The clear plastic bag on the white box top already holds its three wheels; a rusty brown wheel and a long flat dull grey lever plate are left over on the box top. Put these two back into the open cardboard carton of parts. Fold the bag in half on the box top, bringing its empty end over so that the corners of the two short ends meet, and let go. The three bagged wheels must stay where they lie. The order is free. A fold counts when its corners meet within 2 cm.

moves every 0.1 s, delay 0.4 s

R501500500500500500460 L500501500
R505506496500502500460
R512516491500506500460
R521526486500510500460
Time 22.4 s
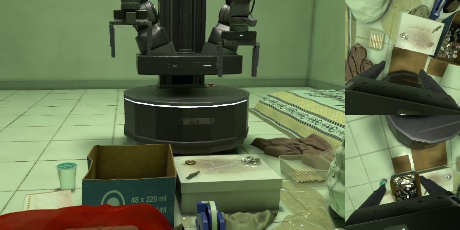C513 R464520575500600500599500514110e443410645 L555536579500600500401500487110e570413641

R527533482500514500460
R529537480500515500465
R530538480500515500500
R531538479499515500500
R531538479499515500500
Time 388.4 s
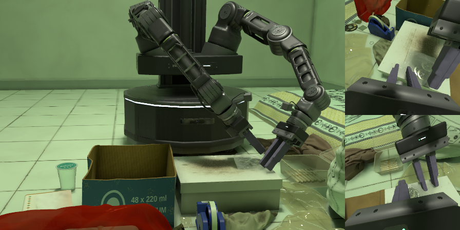C513 R574595549566575508512500401000e482492590 L571601528439576478474507596025e602506615

R500508499
hold
hold
hold
hold
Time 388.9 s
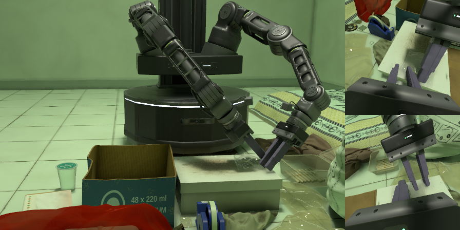C513 R574598543566575508512500401000e487499592 L571601528439576478474507596025e602506615

hold
hold
hold
hold
hold
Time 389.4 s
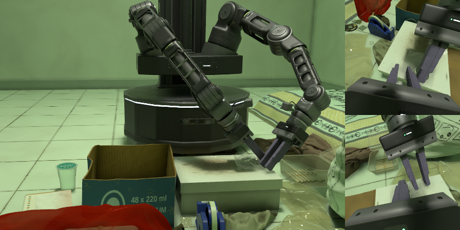C513 R574599543566575508512500401000e487500592 L571601528439576478474507596025e602506615

hold
hold
hold
hold
hold
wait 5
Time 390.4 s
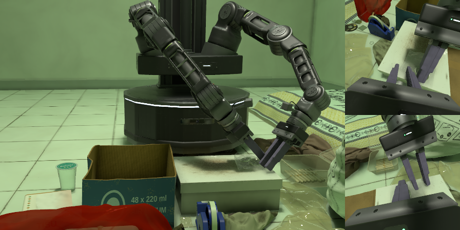C513 R574599543566575508512500401000e487500592 L571601528439576478474507596025e602506615

hold
hold
hold
hold
hold
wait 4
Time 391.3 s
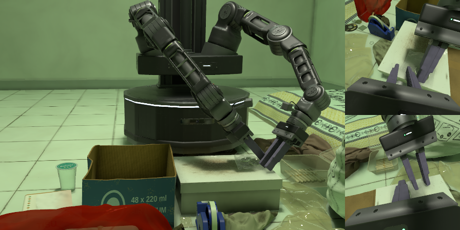C513 R574599543566575508512500401000e487500592 L571601528439576478474507596025e602506615

hold
hold
hold
hold
hold
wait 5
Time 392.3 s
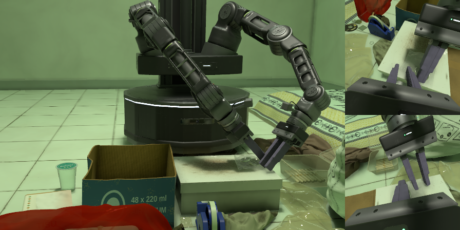C513 R574599543566575508512500401000e487500592 L571601528439576478474507596025e602506615

hold
hold
hold
hold
hold
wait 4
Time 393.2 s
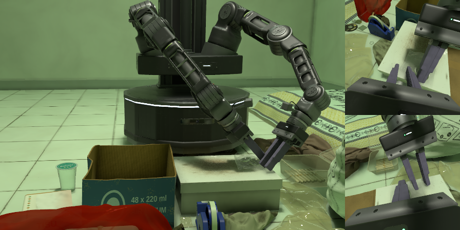C513 R574599543566575508512500401000e487500592 L571601528439576478474507596025e602506615

hold
hold
hold
hold
hold
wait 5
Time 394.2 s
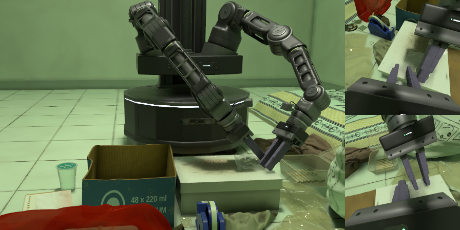C513 R574599543566575508512500401000e487500592 L571601528439576478474507596025e602506615

hold
hold
hold
hold
hold
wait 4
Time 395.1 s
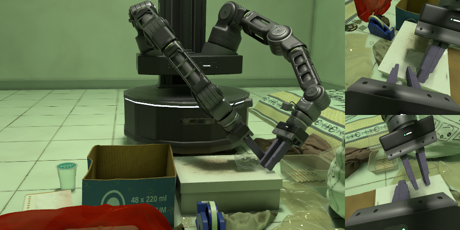C513 R574599543566575508512500401000e487500592 L571601528439576478474507596025e602506615

hold
hold
hold
hold
hold
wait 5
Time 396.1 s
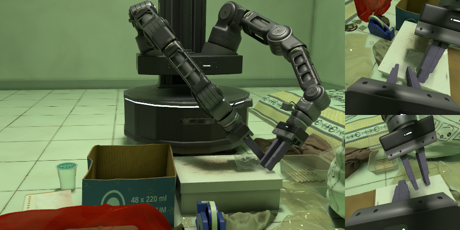C513 R574599543566575508512500401000e487500592 L571601528439576478474507596025e602506615

R499501501
R499502503
R498501504
R498501504
R498501504
R498501504
hold
R500501501
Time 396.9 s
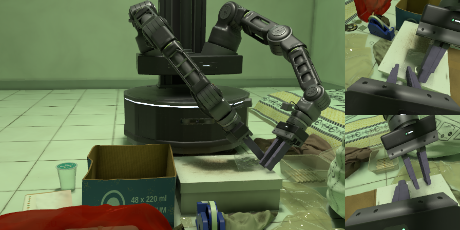C513 R573599544566574508512500401000e486499592 L571601528439576478474507596025e602506615

hold
hold
hold
hold
hold
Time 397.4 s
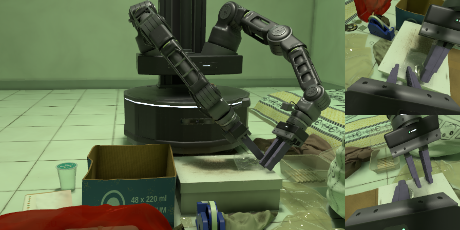C513 R573599545566574508512500401000e484497591 L571601528439576478474506596025e602506615

hold
hold
hold
hold
hold
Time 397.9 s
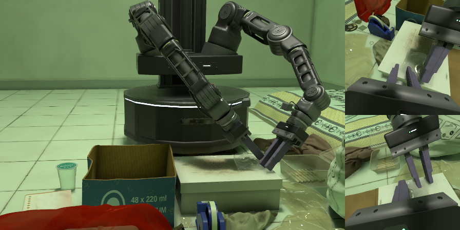C513 R573599545566575508512500401000e484497591 L571601528439576478474507596025e602506615

hold
hold
hold
hold
hold
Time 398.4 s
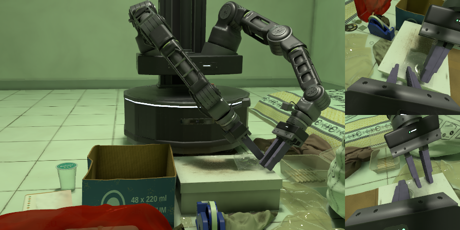C513 R573599545566575508512500401000e484497591 L571601528439576478474507596025e602506615

hold
hold
hold
hold
hold
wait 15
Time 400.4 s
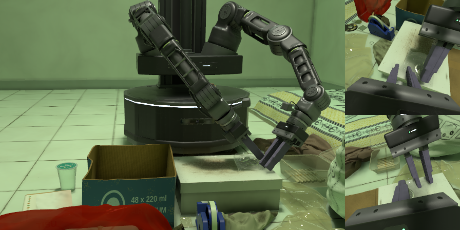C513 R573599545566575508512500401000e484497591 L571601528439576478474507596025e602506615

hold
hold
hold
hold
hold
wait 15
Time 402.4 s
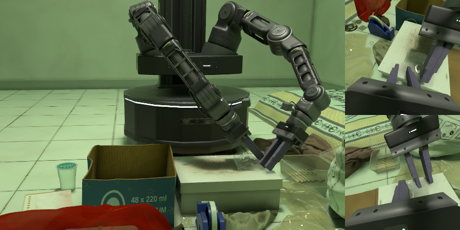C513 R573599545566575508512500401000e484497591 L571601528439576478474507596025e602506615

hold
hold
hold
hold
hold
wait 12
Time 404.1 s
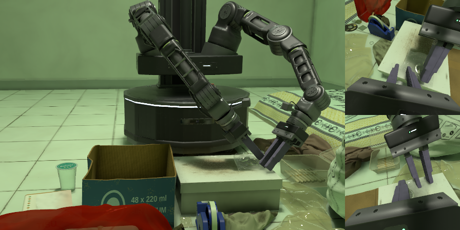C513 R573599545566575508512500401000e484497591 L571601528439576478474507596025e602506615

hold
hold
hold
hold
hold
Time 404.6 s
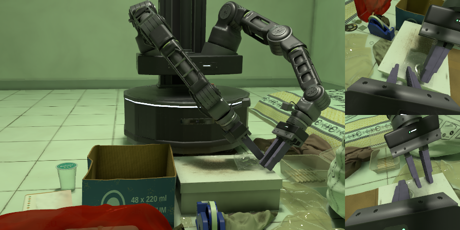C513 R573599545566575508512500401000e484497591 L571601528439576478474507596025e602506615

hold
hold
hold
hold
hold
hold
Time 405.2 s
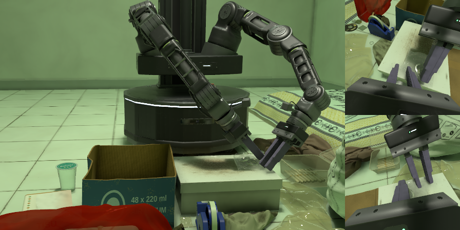C513 R573599545566575508512500401000e484497591 L571601528439576478474506596025e602506615

hold
hold
hold
hold
hold
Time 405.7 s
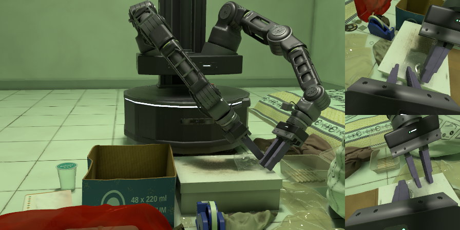C513 R573599545566575508512500401000e484497591 L571601528439576478474506596025e602506615

hold
hold
hold
hold
hold
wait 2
